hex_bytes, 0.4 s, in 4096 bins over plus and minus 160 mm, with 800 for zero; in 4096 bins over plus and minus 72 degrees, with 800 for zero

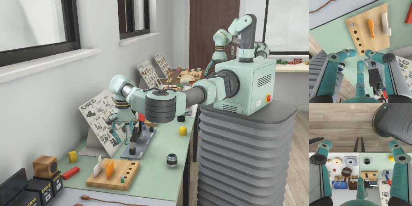R 412 352 1717, -1 100 0, -68 0 -73, 142, tips 0 -82 147, 71 41 147, -71 41 147. L -139 487 1034, -2 100 2, -100 -2 3, 27, tips 0 21 147, 18 -11 147, -19 -11 146. Base. Camera 670, -1 30 95, 100 2 0

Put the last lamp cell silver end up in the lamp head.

7FD805800800800800000800800800800800800800800800ABC82FB6D8188147ACCF2800800800800800800800800800800800800
